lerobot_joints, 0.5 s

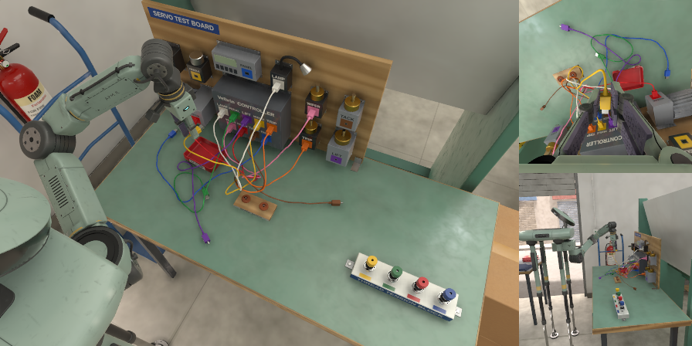R joints -63 110 56 105 -119 -110 -34, 630 25 278, 7 -4 -100, 34 94 -2, 17. Torso joints 598. Base. Camera 160 -480 1008, 48 30 -83, 45 -89 -6
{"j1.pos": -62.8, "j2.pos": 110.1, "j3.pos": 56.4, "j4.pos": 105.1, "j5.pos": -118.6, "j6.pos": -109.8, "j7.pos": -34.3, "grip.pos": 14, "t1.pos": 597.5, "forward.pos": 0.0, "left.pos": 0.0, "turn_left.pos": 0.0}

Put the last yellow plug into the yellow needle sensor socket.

{"j1.pos": -65.0, "j2.pos": 108.4, "j3.pos": 66.5, "j4.pos": 89.5, "j5.pos": -107.5, "j6.pos": -107.8, "j7.pos": -26.8, "grip.pos": 0, "t1.pos": 596.6, "forward.pos": 0.0, "left.pos": 0.0, "turn_left.pos": 0.0}
